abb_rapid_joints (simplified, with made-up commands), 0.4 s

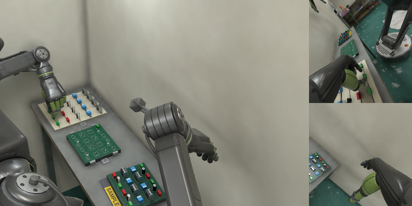R joints 65 66 -38 131 -111 98 -127, 411 -268 309, 0 0 -100, 100 0 0, 96, tips 15 -12 123, 21 106 124, 4 106 125, -13 107 122, -28 104 102. L joints 33 54 -24 65 94 -97 -102, 421 425 43, 0 0 -100, 10 99 0, 11, tips 15 -28 124, 15 -66 125, 6 -43 74, -10 -40 66, -22 -39 59. Torso joints 450. Base. Camera -88 -646 940, 57 57 -59, 73 -68 6
T_ROB_R: MoveAbsJ [65.2,66.4,-38.3,131.2,-110.7,97.7,-127.1], v10, fine, tool0;
T_ROB_R: g_MoveTo 96.0;
T_ROB_R: Set_thumb [15.0,-12.0,123.1];
T_ROB_R: Set_index [21.1,105.6,124.2];
T_ROB_R: Set_middle [3.9,106.3,125.3];
T_ROB_R: Set_ring [-12.5,106.7,121.6];
T_ROB_R: Set_little [-28.1,104.4,102.2];
T_ROB_L: MoveAbsJ [32.5,54.4,-24.4,64.7,94.0,-97.1,-101.5], v10, fine, tool0;
T_ROB_L: g_MoveTo 11.3;
T_ROB_L: Set_thumb [14.6,-28.3,124.2];
T_ROB_L: Set_index [15.2,-65.9,125.2];
T_ROB_L: Set_middle [6.4,-43.3,73.8];
T_ROB_L: Set_ring [-9.8,-40.0,65.8];
T_ROB_L: Set_little [-21.5,-38.7,59.5];
Set_torso [449.7];
Set_base [0.0,0.0,0.0];

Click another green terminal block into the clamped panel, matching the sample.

T_ROB_L: MoveAbsJ [32.9,53.1,-25.4,62.6,92.7,-96.8,-104.0], v40, fine, tool0;
T_ROB_L: g_MoveTo 11.7;
T_ROB_L: Set_thumb [14.7,-27.8,124.2];
T_ROB_L: Set_index [15.1,-65.7,125.1];
T_ROB_L: Set_middle [6.3,-43.4,74.1];
T_ROB_L: Set_ring [-9.8,-40.0,65.7];
T_ROB_L: Set_little [-21.2,-39.3,59.1];
Set_base [-0.1,0.0,0.0];
